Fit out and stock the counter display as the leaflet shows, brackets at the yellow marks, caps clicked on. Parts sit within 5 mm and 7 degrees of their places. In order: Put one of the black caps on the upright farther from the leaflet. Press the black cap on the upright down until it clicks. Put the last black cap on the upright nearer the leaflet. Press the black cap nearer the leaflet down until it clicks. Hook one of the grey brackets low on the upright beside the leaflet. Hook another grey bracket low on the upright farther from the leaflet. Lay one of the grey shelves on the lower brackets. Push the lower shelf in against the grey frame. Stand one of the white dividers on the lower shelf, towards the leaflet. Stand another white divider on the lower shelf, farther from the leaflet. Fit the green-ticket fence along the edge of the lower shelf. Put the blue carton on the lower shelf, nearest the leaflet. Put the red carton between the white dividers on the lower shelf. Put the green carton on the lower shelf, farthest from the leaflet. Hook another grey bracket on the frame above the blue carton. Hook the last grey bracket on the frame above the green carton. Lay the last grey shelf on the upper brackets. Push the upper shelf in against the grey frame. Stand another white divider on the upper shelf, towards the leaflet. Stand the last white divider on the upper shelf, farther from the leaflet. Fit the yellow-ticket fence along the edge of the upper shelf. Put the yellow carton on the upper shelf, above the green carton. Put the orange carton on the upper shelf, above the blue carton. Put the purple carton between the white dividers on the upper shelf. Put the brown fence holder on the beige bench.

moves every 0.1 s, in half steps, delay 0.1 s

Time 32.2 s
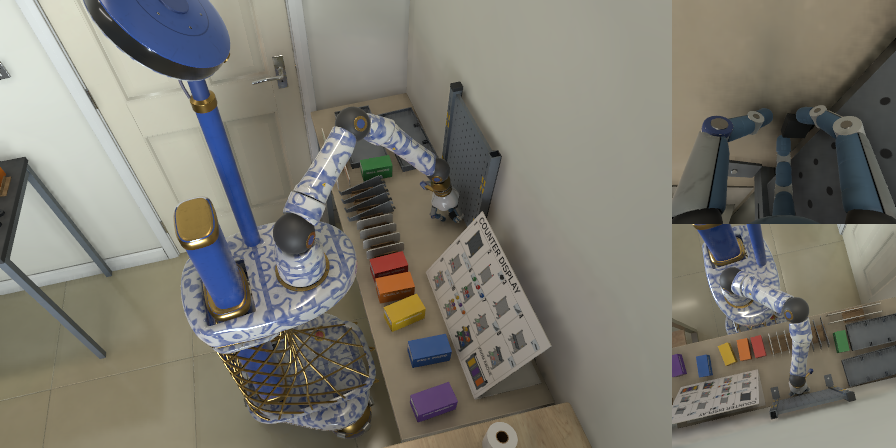C552 R575848522524597506594475523031t500477646i521512646m479511646e497734518

Rt500507497
R498498500t500504498
R488496496m511498496
R476494494
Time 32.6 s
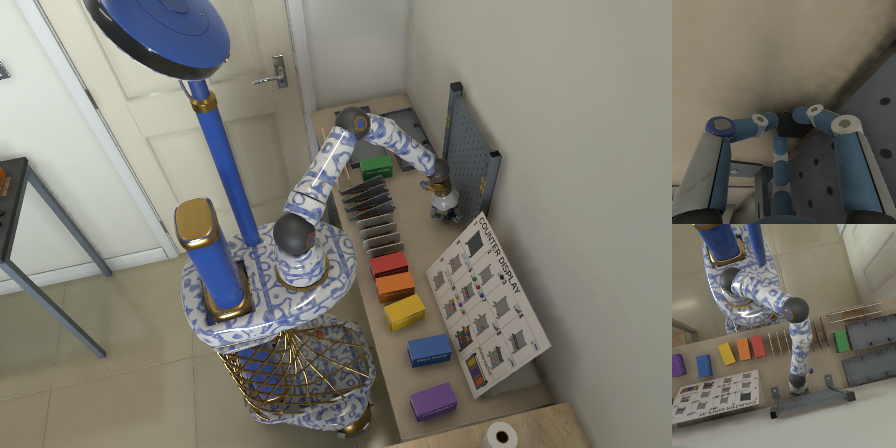C552 R575847522524597506594475523023t500484643i520508645m480506644e497734518

R468494493e480482502
R466498493
R470502493500502502500
R474506494m510498496
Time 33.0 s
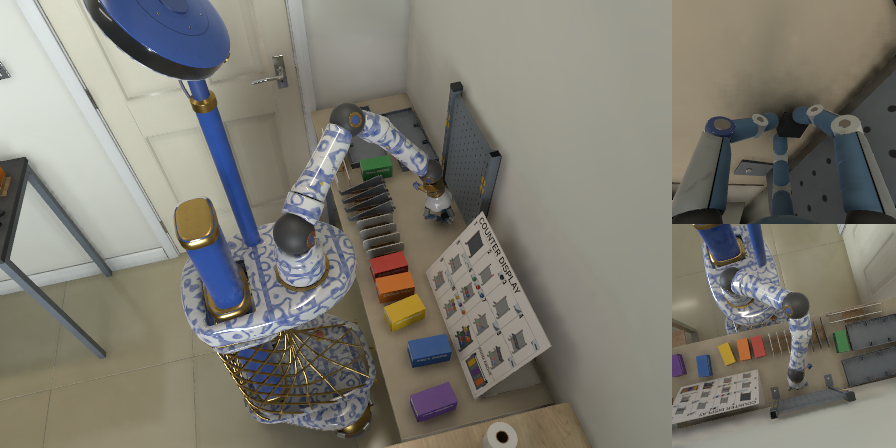C552 R568847521524597506594475523023t500484642i520508645m480506644e494731518

Rt500496501i493499497m506500498
R494502498t500490503i501504500m498505501
Rt500486504i506507501m493508502
Ri507507502m492508502
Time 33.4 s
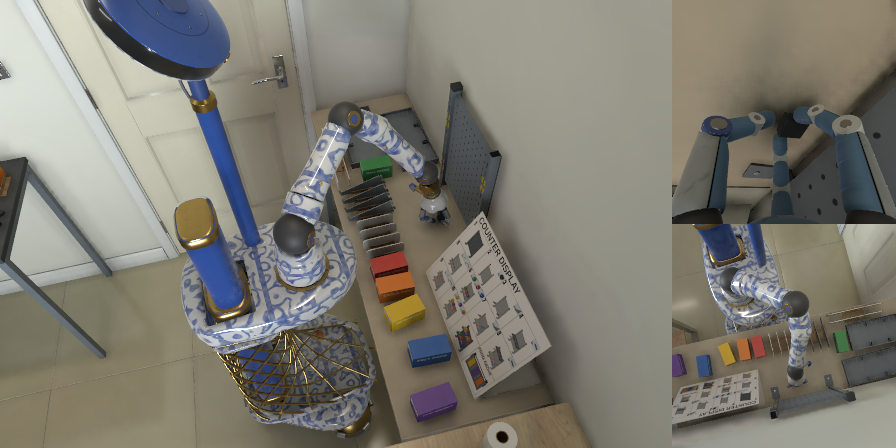C552 R565848520523597506594476523030t500478644i521510645m479508645e493729518

Ri506505501m494508501
Ri503502501m498504501
hold
Rt500499500
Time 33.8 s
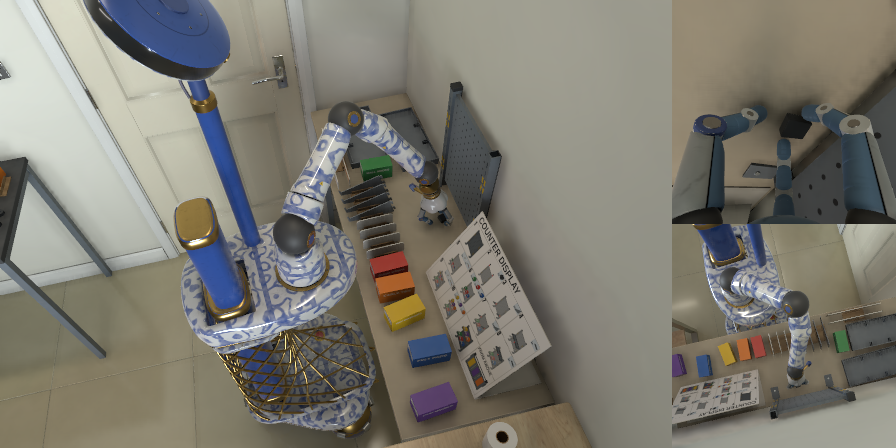C552 R565848520523597506594476523046t500469646i527516647m473516647e493729518

Ri499500500
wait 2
R506500502500494498500
R512498504500488498500
R514498504500484498500
R512500504502484498500
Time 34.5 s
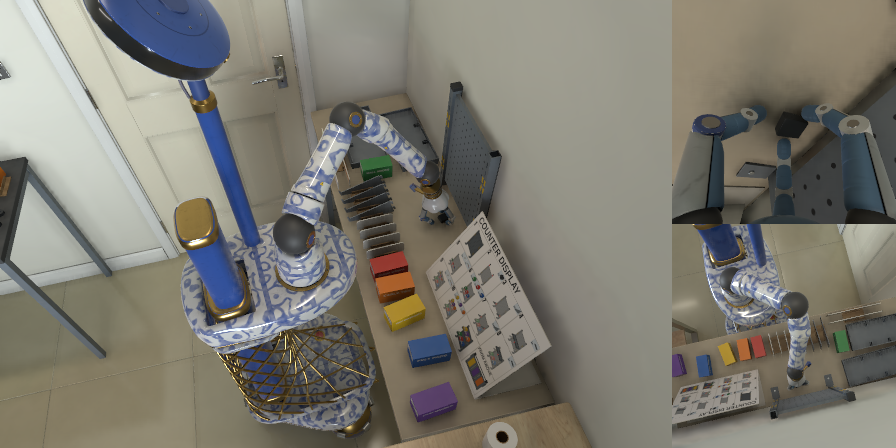C552 R567847521524597507593475528046t500469646i527516647m473516647e494729517

R512500504502486498500
R510500502500488498500
R506500502500494500500
hold
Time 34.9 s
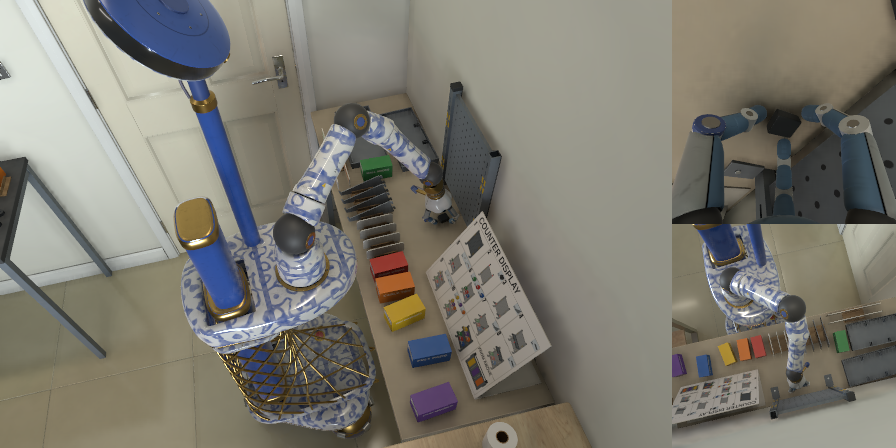C552 R569847522524597510589474536046t500469646i527516647m473516647e497729515

hold
Rt500502501i497498500m503498500
Rt500504501i495497500m505497500
Rt500505500i495497500m505497500
Rt500506500i495497500m505497500
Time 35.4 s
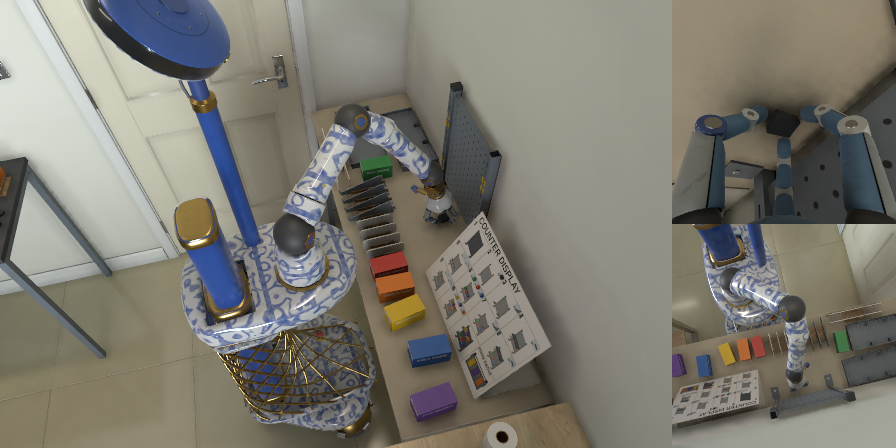C552 R569847522524597510590474536042t500471647i525515647m475514647e497729514

Rt500506500i495497500m505497500
Rt500506500i495497500m505497500
Rt500504498i496497498m505497498
Rt500510495i487492493m514492493
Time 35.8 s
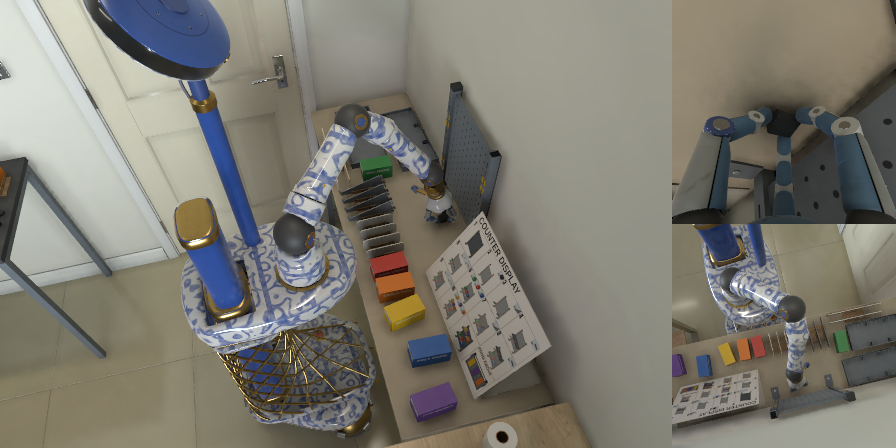C552 R569847522524597510590474536031t500477648i520512648m479512648e497729514

Rt500516492i479488488m522488488
Rt500518491i477487486m523487486
R498496500
R492482498
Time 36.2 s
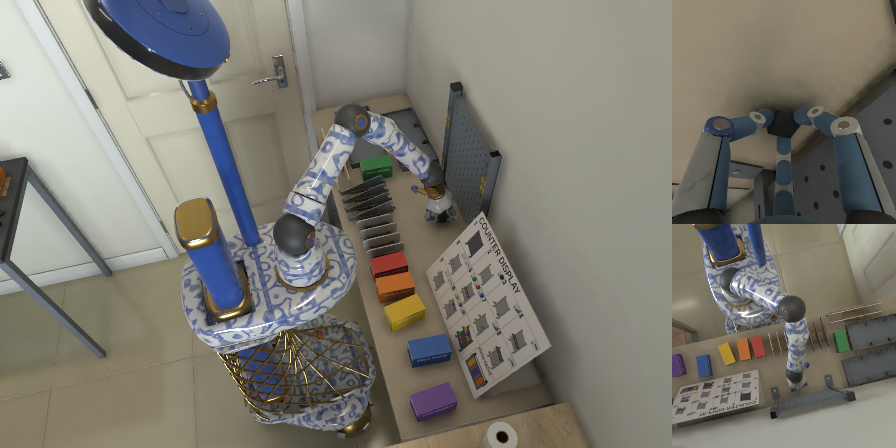C552 R569848522524597510590474536027t500479646i519511646m481511646e497729514

R488462496i478489487
R488438490
R492420482500502500500e460454489
R500404476500504500500e458452487
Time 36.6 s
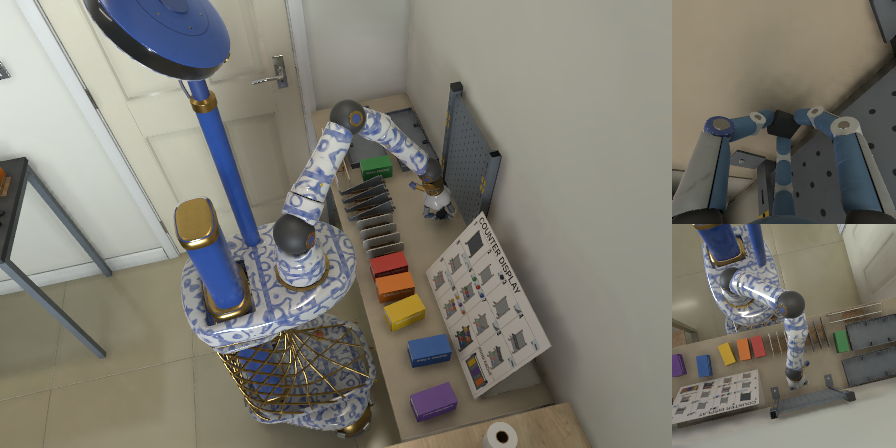C552 R567840521524597510590474536027t500479646i519510646m481510646e494723513

R505396472500504500500
R507390470498504500500
R509390468498506500500
R509390470
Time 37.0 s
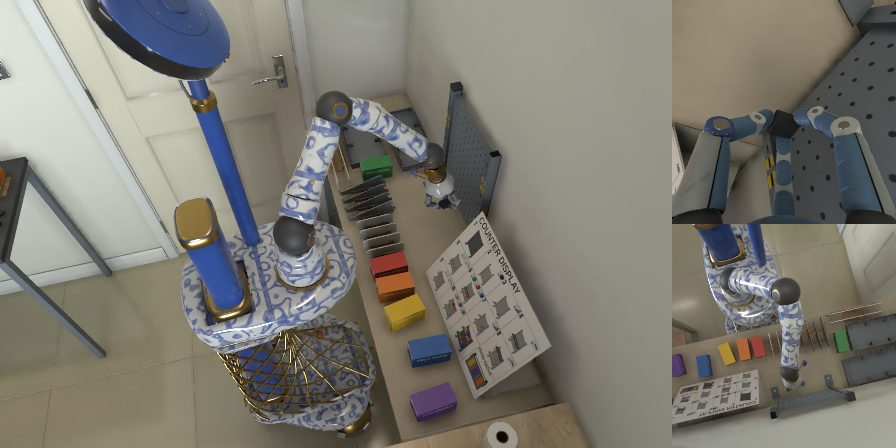C552 R568819515525596510590474534027t500479646i519510646m481510646e485712508

R509390468500506500500e470464473
R509390468e472470475
R507390470500504500500
R507390470498506502500
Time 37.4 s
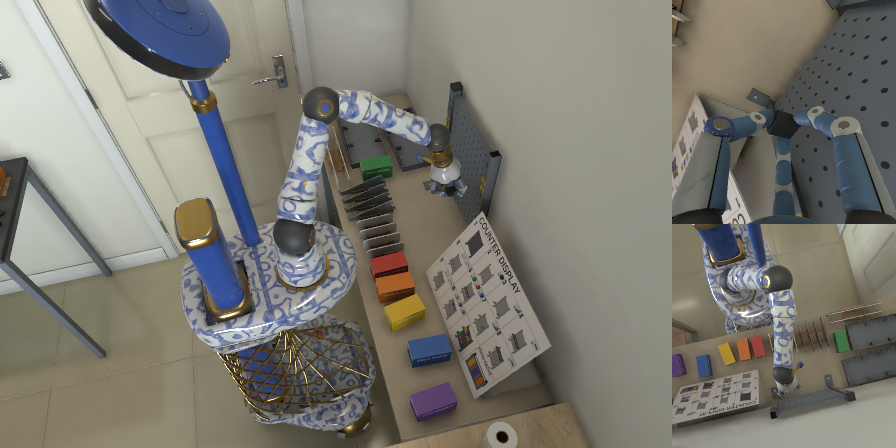C552 R569796509525596509591473530027t500479646i519510646m481510646e479704502

R509388468498506500500
R509390470500504500500i477490488m523489487
R509390470500504500500e494482474
R509392468498506500500e500488480
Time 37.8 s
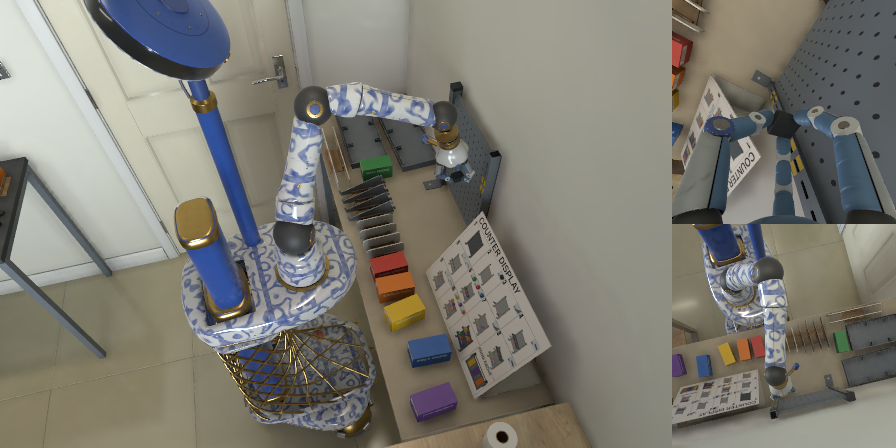C552 R571773502525596508593474527027t500479646i519511646m481510646e475698494

R509392472498506500500e504490480
R509390470500504500500e512492478
R511392470500504500500
R526402478500506502500
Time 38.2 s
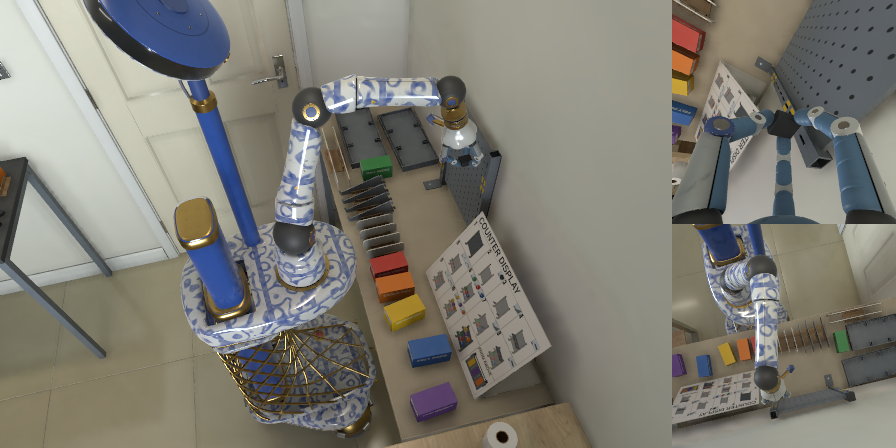C552 R573751495525596506594474524027t500479646i519511646m481511646e475695489

R546418487500506500500
R570456501500504500500
R580494511500502500500
R568520513
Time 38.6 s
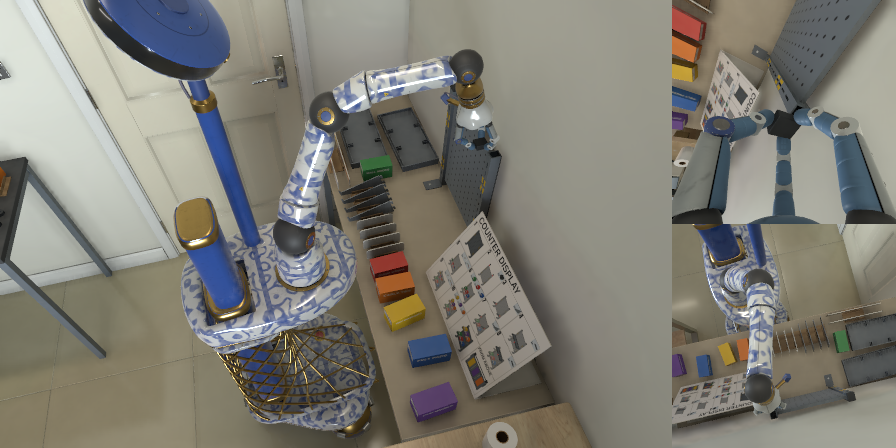C552 R581734492525597505594474520027t500479646i519511646m481511646e488699488

R544524511
R520514506
hold
R502502500
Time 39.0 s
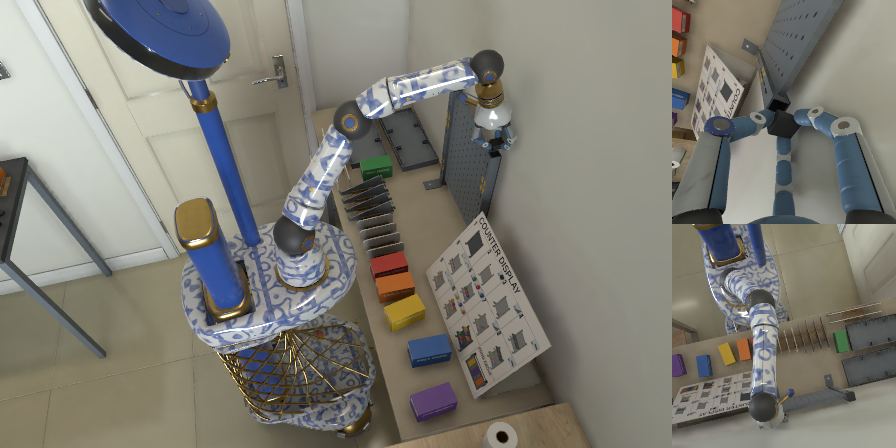C552 R591737494525597505595474520027t500479646i519511646m481511646e499705488

Rt500516493m524490487
R500502502
R498514502500500504500
R496526500498502506500
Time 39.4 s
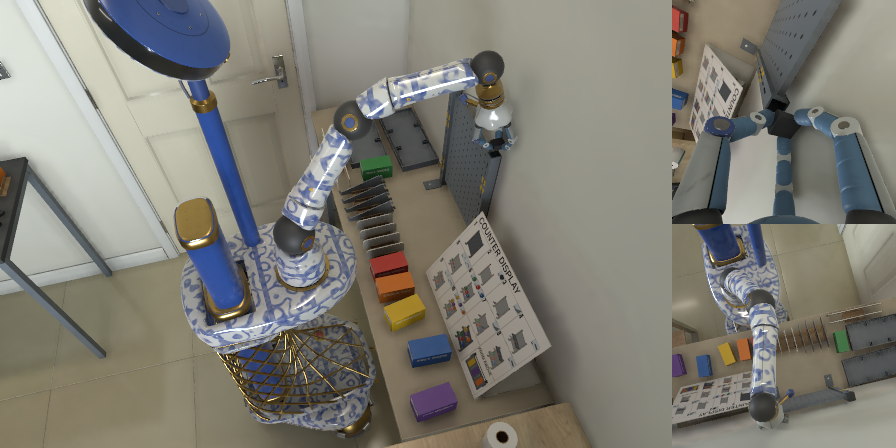C552 R591737494526597505594474520027t500479646i519511646m481511646e499705488

R498530500496502506500
R498528500498500504500
R500522500e498506512
R500516500
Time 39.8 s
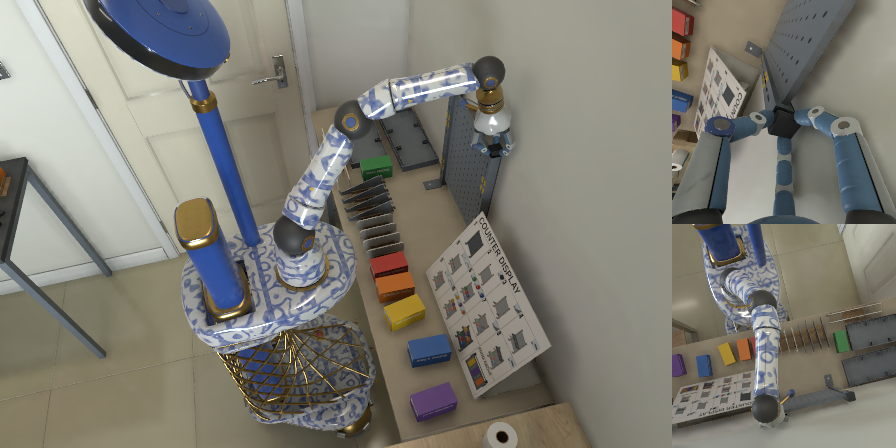C552 R590743494522598504596478519027t500479646i519511646m481511646e499706490

R500510502
hold
hold
Rt500511495i482492491m519491491
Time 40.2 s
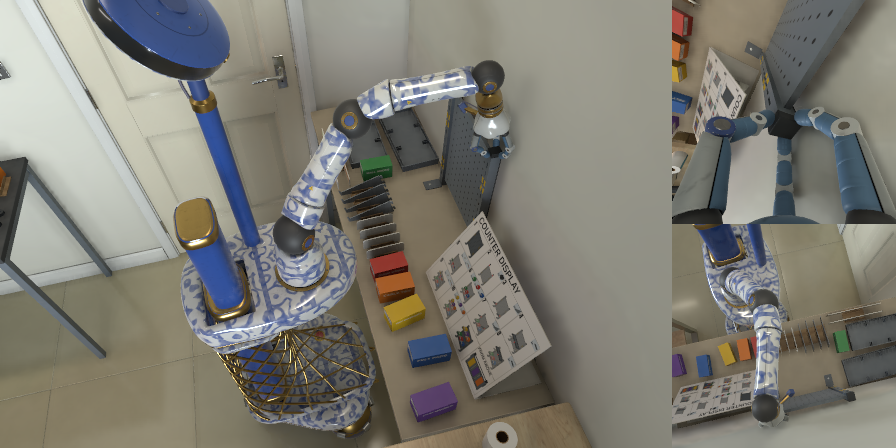C552 R590745494522597504595478519027t500480646i519512646m481512646e498707491

Rt500504499i493497498m507497498
Rt500499500i501500500m500501500
Rt500499500i501500500m499500500
Rt500498500i501501500m499501500
Rt500498500i502501500m499501500
Rt500495500i504503500m497502500
